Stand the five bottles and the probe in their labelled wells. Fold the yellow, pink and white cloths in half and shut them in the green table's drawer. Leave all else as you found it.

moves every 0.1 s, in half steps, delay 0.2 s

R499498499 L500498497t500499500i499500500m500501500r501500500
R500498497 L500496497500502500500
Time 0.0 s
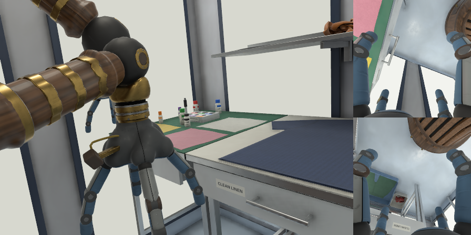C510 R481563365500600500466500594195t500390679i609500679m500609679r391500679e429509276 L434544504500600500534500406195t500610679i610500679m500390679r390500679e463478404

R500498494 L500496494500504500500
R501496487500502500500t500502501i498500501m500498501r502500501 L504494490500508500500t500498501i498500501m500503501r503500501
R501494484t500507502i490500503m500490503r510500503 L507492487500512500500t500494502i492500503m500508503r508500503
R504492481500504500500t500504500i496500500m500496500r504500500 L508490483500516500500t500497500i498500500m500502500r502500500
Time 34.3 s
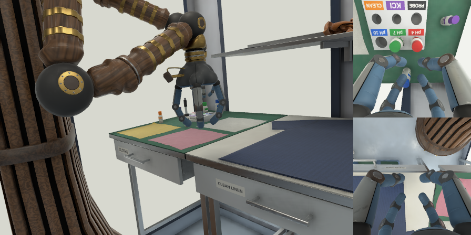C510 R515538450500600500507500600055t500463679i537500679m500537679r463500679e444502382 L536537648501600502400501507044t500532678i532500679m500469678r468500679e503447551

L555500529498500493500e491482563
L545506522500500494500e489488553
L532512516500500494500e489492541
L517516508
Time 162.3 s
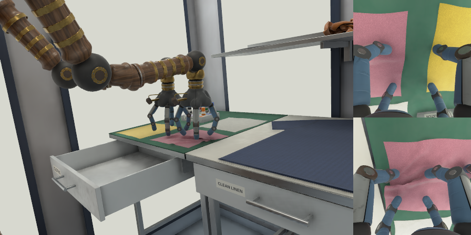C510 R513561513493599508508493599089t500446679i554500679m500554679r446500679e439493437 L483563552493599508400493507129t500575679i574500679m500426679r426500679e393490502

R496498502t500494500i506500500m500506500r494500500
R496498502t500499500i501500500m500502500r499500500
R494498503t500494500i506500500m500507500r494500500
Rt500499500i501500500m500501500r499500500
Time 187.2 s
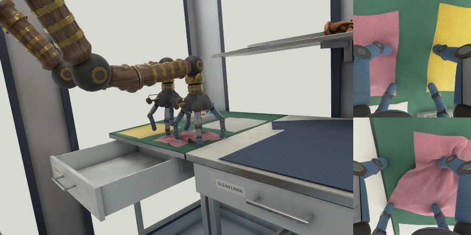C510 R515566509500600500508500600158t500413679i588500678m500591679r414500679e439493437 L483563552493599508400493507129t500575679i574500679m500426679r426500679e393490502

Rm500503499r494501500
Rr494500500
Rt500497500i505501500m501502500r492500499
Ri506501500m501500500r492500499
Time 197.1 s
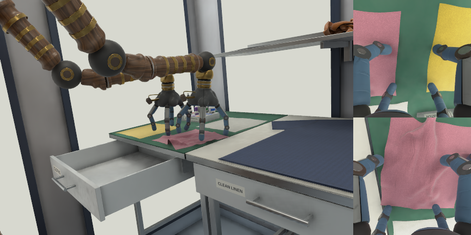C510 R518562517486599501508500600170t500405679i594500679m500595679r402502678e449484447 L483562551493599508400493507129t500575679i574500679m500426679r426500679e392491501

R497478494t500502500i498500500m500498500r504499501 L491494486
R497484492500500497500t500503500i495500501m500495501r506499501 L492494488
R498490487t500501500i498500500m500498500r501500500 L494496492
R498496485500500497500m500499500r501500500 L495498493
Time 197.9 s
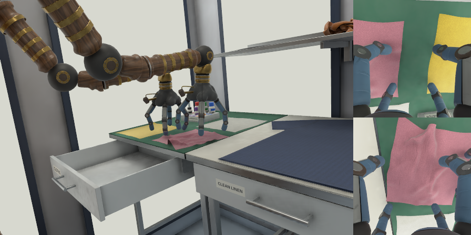C510 R518557513490599501508500600156t500410680i587500680m500586680r412500680e444487444 L481561548494599508400493507129t500575679i574500679m500426679r426500679e389493499

R496502480500500494500t500503500m500496500 L495500493
R498502482498500493500t500504500i496500500m500496500r505500500 L497500494
R498502482498500493500t500505500i495500500m500495500r505500500 L497500494
R497500483500500494500i495500500r505500500 L497498494
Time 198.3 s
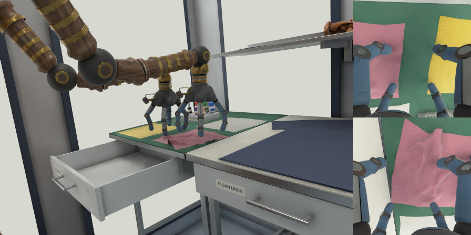C510 R517558509494600501508500600151t500413679i585500679m500584679r414500679e441491440 L480561547493599508400493507129t500575679i574500679m500426679r426500679e389493499

R497500483500500494500t500505500i495500500m500495500r505500500 L496500496
R497502483t500503500i495500500m500496500r505500500 L496502496
R497500489500500497500t500505500i495500500m500495500r505500500 L497502497
R498500493t500503500i495500500m500496500r505500500 L500504497
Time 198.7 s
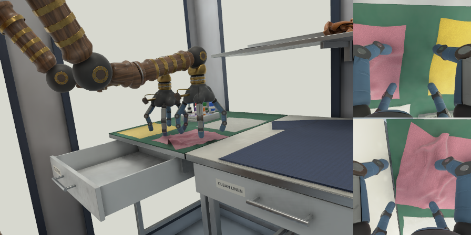C510 R517558505499600500508500600140t500419679i579500679m500578679r421500679e439493436 L480562546493599508400493507129t500575679i574500679m500426679r426500679e388494498

Rt500505500i495500500m500495500r505500500 L499508499
Rt500503500i496500500m500496500r505500500 L497510500
Rt500504500i495500500m500495500r505500500 L496508502
Rt500505500m500496500r504500500 L496506502
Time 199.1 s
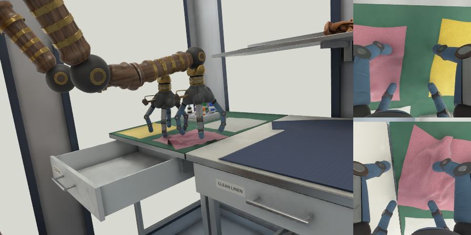C510 R517558504500600500508500600130t500424679i573500679m500573679r426500679e439494436 L480563545493599508401493507129t500575679i574500679m500426679r426500679e388494498

Rt500505500i495500500m500495500r505500500 L493504505
Rt500505500 L490502507
R499498499t500505500i495500500m500495500r505500500 L488502510
Rt500505500 L486502512
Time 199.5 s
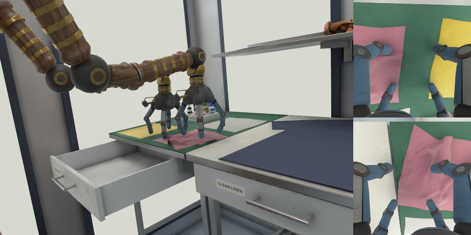C510 R517558504499600500508500600119t500430679i568500679m500568679r432500679e439494436 L479565546494600508400493507130t500575679i575499679m501425679r426500679e387494499

Rt500505500i496500500m500495500r505500500 L486502512
Rt500501500i499500500m500499500r501500500 L486502512m499501500
Rt500506500i490500499m500491499r509500499 L483502512i499502501
Rt500502500i498500500m500498500r502500500 L485502510
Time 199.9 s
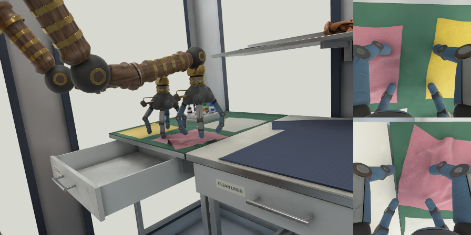C510 R517558504499600500508500600108t500436679i564500679m500563679r437500679e439494436 L477565549494600507400494507131t500575679i576499679m501424679r426500679e386494499

Rt500503500i496500500m500495500r505500500 L489502509i498502501
Rt500502500i501500500m500501500r499500500 L492502506i497503500
L492502503i496503500
Rt500501500m500501500r499500500 L493502502i495503500
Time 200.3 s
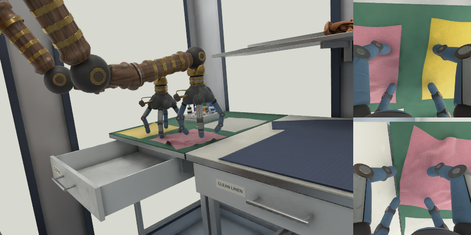C510 R517558504499600500508500600100t500439679i559500679m500559679r441500679e439494436 L475565551494600507400493507130t500575679i578499679m500425679r426500679e385495500

Lm499502500
hold
hold
L497498500i496501500
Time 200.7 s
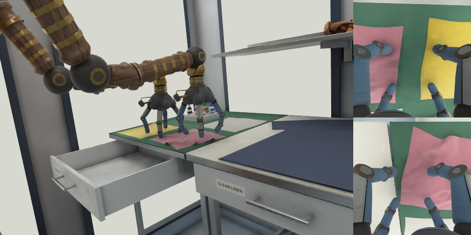C510 R517558504499600500508500600100t500440679i560500678m500560679r440500679e439494436 L474565551494600507400493507131t500575679i575501679m500425679r426500679e385495500

L497496500m499502500
L499488499i499500500
L498482496t500499500i499499500m500502500r501500500
L503482494500502500500i501499500m501501500
R496500499501502499500 L507484493t500497500i499499500m501502500r502500500
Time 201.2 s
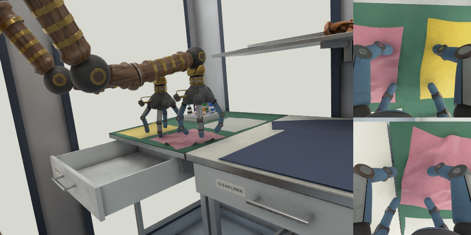C510 R517558504499600500508500600100t500440679i560500678m500560679r440500679e439494436 L474563552494599508400493507129t500575679i572501679m499426679r426500679e385495500

R494502500501504499500 L514488488499504499500i496499500m500504500r504500500
R493504499500504500500r501500500 L516494485497504497500t500493499i488500499m500512499r511500499
R492502500500506500500t500501500i499500500m500499500 L519498482497506497500t500496500i497500500m500503500r504500500
R492502500500506500500 L522500482497506497500t500494499i493500499m500507499r507500499
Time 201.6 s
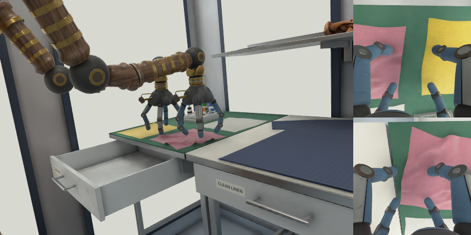C510 R517559505500600500509500600100t500440679i560500678m500560679r440500679e438494435 L477561550494600507401494509123t500572679i570500679m500429679r429500679e386494499

R492502500500506500500 L522500482497506497500t500488499i486500498m500515498r515500498
R492504500500506500500 L522500482496506496500t500496500i498500500m500503500r503500500
R492504500500506500500 L521500481496506496500t500498500i498500500m500502500r503500500
R492504500500504500500 L521500481497506497500t500500501i504500501m500497501r497500501
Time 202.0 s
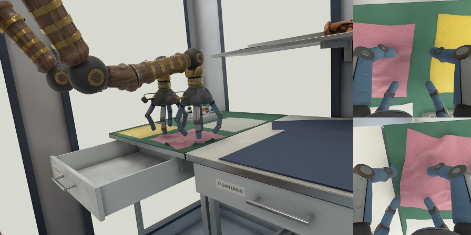C510 R515560505500600500514500599098t500441679i559500678m500559679r441500679e437495435 L482561546496600505401496514099t500561678i557500678m500442677r442500678e389493499

R493504499500506500500 L522500482497506497500m500499501
R493504499500506500500 L522500482497504497500i499500501m500501501r501500501
R494504500500504500500t500504499i495500499m500495499r505500499 L518502484497504497500t500498500i497500500m500503500r503500500
R493504502500504500500t500501500i499500500m500499500r501500500 L514504485497504497500t500494499i491500499m500509499r510500499
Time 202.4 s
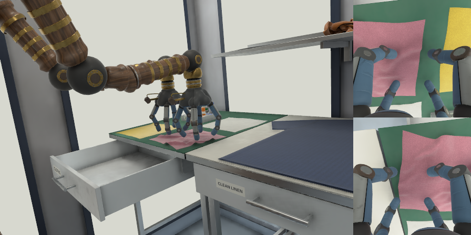C510 R514561505500600500518500598098t500441679i559500678m500559679r441500679e436495434 L487561542498600502402498518101t500560679i560500678m500440678r439500679e392491499

R494506500t500503500i496500500m500496500r504500500 L510506490497504497500t500499500i498500500m500502500r502500500
R496508499500502500500t500499501i501500501m500501501r499500501 L505508494t500500501i501500500m500499500r499500500
R496510499t500499500 L503510497t500501501m500497501
R497512500 L501510499
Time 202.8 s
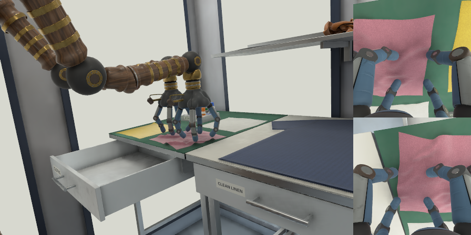C510 R513563505500600500521500598092t500444679i556500678m500556678r444500678e436495434 L490563539500600500402500521093t500557679i555500678m500445678r445500679e393490499

R499510499m500501500r499500500 L499508499
R499508499 L499508499
R499504499
R499502499 L499502499
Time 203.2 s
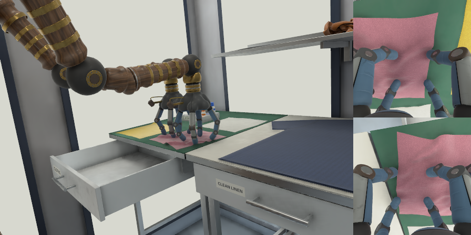C510 R513565505500600500521500598095t500442679i557500679m500557679r443500679e436495434 L491565539500600500402500521096t500558679i557500678m500442679r443500679e394490500

hold
Rr499500500
Lt500500499
Rm500501500 Lm500499500
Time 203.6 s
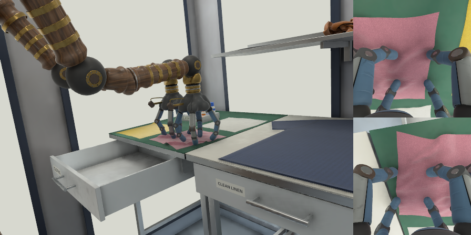C510 R513566505500600500521500598095t500443679i557500679m500557679r443500679e436495434 L491566539500600500402500521095t500557679i557500678m500443679r443500679e394490500

Rt500502500i499500500m500499500r501500500 Lt500498500i498500500m500501500r502500500
Rt500504499i494500499m500494499r506500499 Lt500496499i495500499m500506499r505500499
Rt500508498i488500497m500488497r512500497 Lt500491499i488500498m500512498r512500498
Rt500510498i484500496m500484496r516500497 Lt500488497i484500496m500518496r517500496
Rt500508498i487500497m500487497 Lt500501501i501500501m500499501r499500501
R499498499t500505500i494500500m500494500 Lt500500501i500500501m500500501r500500501
Rm500499501r501500501 Lt500499501i499500501m500501501r501500501
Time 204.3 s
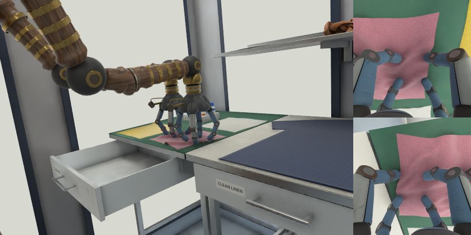C510 R513566505500600500521500598070t500453676i542500675m500542675r457500676e436495434 L491566539500600500402500521073t500548677i545500676m500455677r455500676e393490500

Rt500499502i503500502m500503502r498500502 Lt500497500i497500500m500502500r502500500
Rt500496502i508500502m500507502r493500502 Lt500501501i502500501m500498501r498500501
Rt500494501i510500502m500510502r491500502 Lt500504501i506500501m500494501r494500501
Rt500495501i509500502m500508502r491500502 Lm500494501
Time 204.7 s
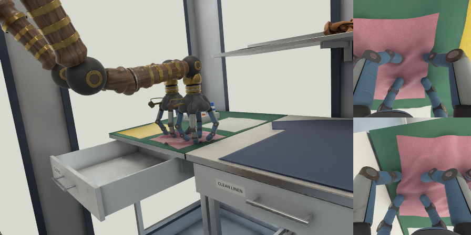C510 R513566505500600500521500598071t500453678i543500677m500544677r457500677e436495434 L491566539500600500402500521074t500548678i546500678m500454678r454500678e394490499

Ri505500501r492500502 Lt500503500i503500501m500494501r495500501
Rt500499500i501500500m500501500r497500501 Lt500501500m500498501r499500501
Rt500503499i495500499m500495499r504500499 Lt500496499i496500499m500505499r505500499
Rt500507498i490500498m500491498r509500498 Lt500492498i491500498m500510498r510500498
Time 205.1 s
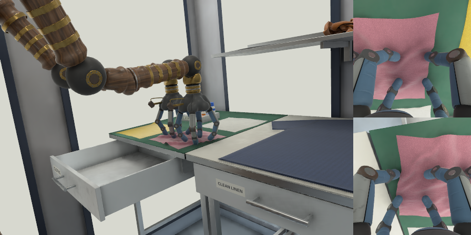C510 R513566505500600500521500598082t500448679i550500679m500550679r451500678e436495434 L491566539500600500402500521082t500552679i551500679m500450679r449500679e394490499

Rt500508498i489500497m500490497r511500497 Lt500490497i488500496m500513496r512500496
Rt500508498i489500497m500490497r511500497 Lt500491498i488500497m500512497r511500497
Rt500506499i491500498m500491498r509500498
Ri495500499 Li497500500m500503500r503500500
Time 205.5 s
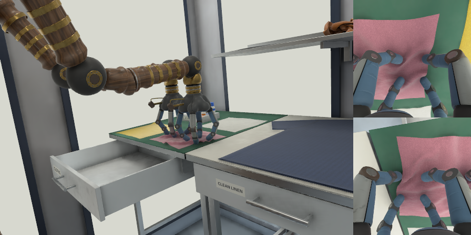C510 R513566505500600500521500598063t500457677i539500676m500540676r461500676e436495434 L491566539500600500402500521060t500541676i540500675m500462675r461500675e394490500

Ri498500501m500498501r502500501 Lt500506503i509500504m500490504r491500504
Rt500501501 Lt500505503i507500504m500491504r492500504
Rt500500501i502500501m500502501r498500501 Lt500502501i501500501m500499501r499500501
Rt500501501i500500501m500500501r500500501 Lt500496499i492500498m500508498r508500498
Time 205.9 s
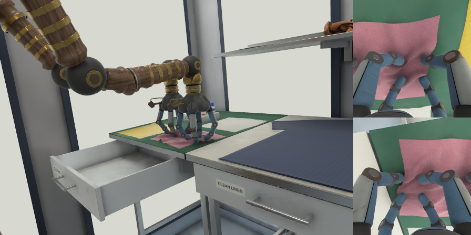C510 R513566505500600500521500598055t500461676i534500676m500535676r466500676e436495434 L491566539500600500402500521065t500542678i543500678m500458678r458500678e394490500

Rt500502500i498500500m500498500r502500500 Lt500491497i486500495m500515495r514500495
Rt500504499i496500499m500496499r504500499 Lt500488495i483500493m500518493r517500493
Rt500507498i491500497m500491497r509500497 Lt500487496i482500493m500518493r518500493
Rt500508497i490500496m500490496r510500496 Lt500491497
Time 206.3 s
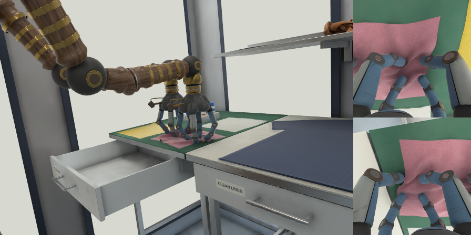C510 R513566505500600500521500598051t500463677i533500676m500534676r467500676e436495434 L491566539500600500402500521042t500534675i530500674m500472674r471500674e394490499

Rt500508498i489500496m500489496r511500496 Lt500495499i493500498m500506498r507500498
Rt500503499i496500499m500496499r504500499 Lt500510506i516500509m500483509r483500509
Rt500491504i511500506m500512506r489500506 Lt500510505i514500508m500487508r486500508
Rt500492505i514500507m500513507r486500507 Lt500508505i514500507m500485507r485500507
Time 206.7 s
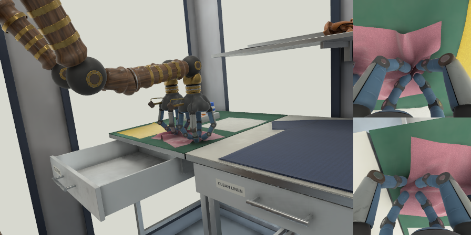C510 R513566505500600500521500598031t500472674i522500672m500523672r478500672e436495434 L491566539500600500402500521029t500528674i522500672m500479672r479500672e394490499

hold
Rt500500501
Rr497500501
Rr497500501 Lt500502501
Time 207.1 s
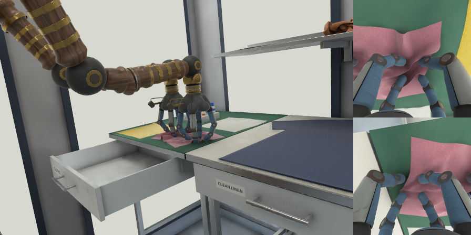C510 R513566505500600500521500598051t500464679i534500679m500535679r466500678e436495434 L491566539500600500402500521049t500534679i535500679m500466679r464500679e394490500

Rt500502500i500500501m500499500r499500501 Lt500501500i500499500r501500500
Rt500503499i496500499m500496499r503500499 Lt500497499i495500498m500504498r505500498
Rt500501500i499500500m500499500r500500501 Lt500494498i491500497m500509497r510500497
Lt500493497i490500496m500510496r510500496
Rt500502501i499500501m500499501r501500501 Lt500493497i490500496m500510496r509500496
Rt500502499i497500499m500497499r502500499 Lt500492497i489500495m500511495r511500495
Rt500506497i490500496m500490496r509500496 Lt500495498i492500497m500507497r507500497
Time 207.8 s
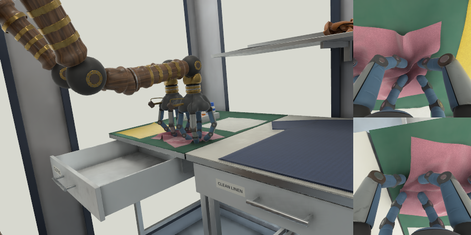C510 R513566505500600500521500598047t500466679i533500679m500533678r467500678e436495434 L491566539500600500402500521034t500528676i526500675m500474675r474500675e394490500

Rt500501500i499500500m500499500r501500500 Lt500507504i508500505m500491505r492500505
Rm500503502 Lt500505503i505500504m500494504r494500504
Rt500497502m500504502 Lt500500501i499500501m500501501r501500501
Rt500504498i492500497m500493497r507500497 Lt500495498i493500497m500507497r507500497
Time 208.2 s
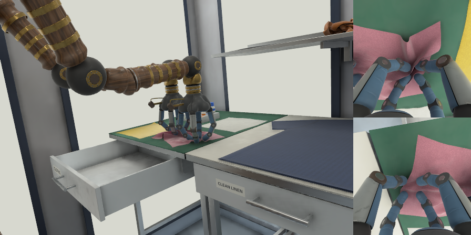C510 R513566505500600500521500598038t500470678i528500677m500528677r472500677e436495434 L491566539500600500402500521031t500527677i523500676m500476675r476500676e394490500

Rt500511495i483500493m500483493r516500493 Li495500498m500505498r505500498
Rt500512495i482500492m500482492r517500493 Lt500499500i500500501m500500501r500500501
Rt500514493i480500489m500480489r519500490 Lt500498500i498500500m500502500r502500500
Rt500509496i488500494m500488494r512500494 Lt500497500i496500499m500504499r504500499
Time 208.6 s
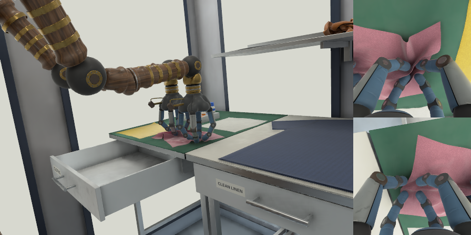C510 R513566505500600500521500598023t500477675i519500674m500519674r481500674e436495434 L491566539500600500402500521024t500524675i519500674m500481674r480500674e394490500

Rt500505498m500493497r507500497 Lt500492497i489500494m500511495r511500495
Rt500502500i497501499m500496499r504501499 Lt500493497i490500495m500510495r510500495
Rt500504499i493501497m500492496r507502497 Lt500492496i488500494m500512494r512500494
Ri493502497 Li490499495m500509496r509499496
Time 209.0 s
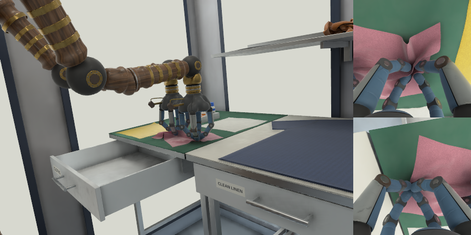C510 R513566505500600500521500598006t500485672i509498670m500511670r490498670e436495434 L491566539500600500402500521013t500518674i514500673m500486672r486500673e394490499

Rt500509495i487502492m500486491r513501492 Lt500491495i484499490m500515491r515499491
Rt500508496i488502493m500486492 Li484499490
Rt500509495i486501491m500484490r514502491 Lt500489494i481499488m500518488r518499488
Rt500510495m500483490r514502491 Li480499487r519499488
